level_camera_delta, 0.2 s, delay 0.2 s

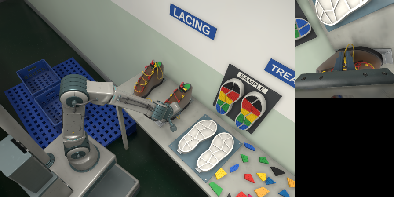R 151 930 616, 50 75 43, -73 63 -25, 7. Camera 1034, 0 79 61, 100 0 0

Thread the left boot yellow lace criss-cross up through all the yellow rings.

R498498506500499499493
